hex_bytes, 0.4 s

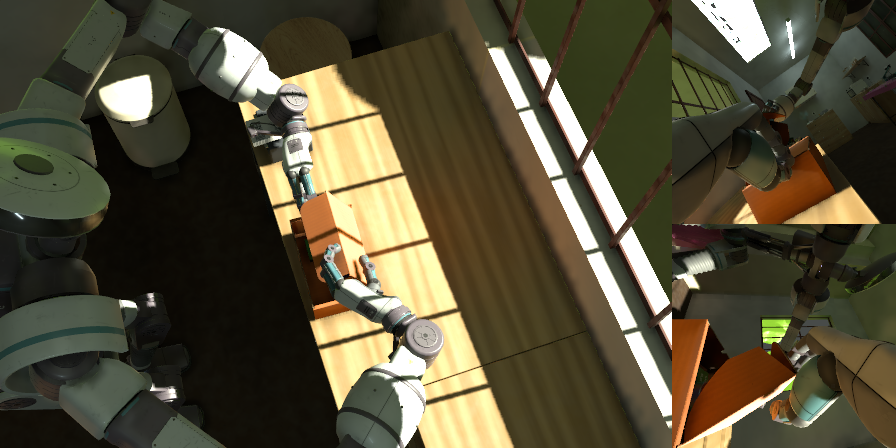R -20 1676 622, -12 37 92, -90 -43 6, 53, tips 21 26 153, 29 103 154, 6 96 154. L -124 1785 797, 21 65 -73, -16 76 63, 0, tips 20 -47 152, 31 -60 154, 5 -69 156. Base. Camera 2644, -3 92 39, 100 3 0

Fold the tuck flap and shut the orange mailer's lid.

94489882E92F810490B418118887EB7FD7947FB8017DB7FF800800800800800800FEB800800800800800800800800800800800800
